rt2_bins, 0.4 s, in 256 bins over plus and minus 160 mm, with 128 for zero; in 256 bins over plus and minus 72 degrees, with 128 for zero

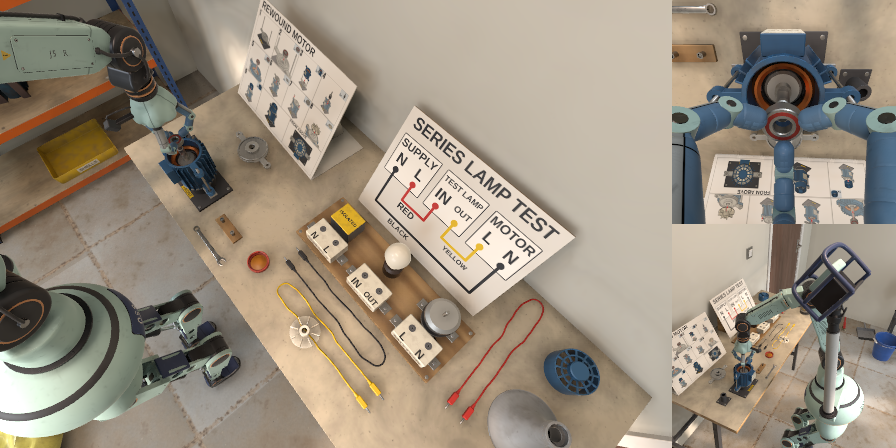R 385 184 194, 0 -1 -100, 51 86 -1, 28, tips 0 -24 133, 19 11 133, -18 11 133. Base. Camera 328 -475 865, 28 33 -90, 76 -65 0

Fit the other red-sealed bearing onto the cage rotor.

0 128 128 120 128 128 128 230 128 128 128 128 129 129 128 127 128 128 128 128
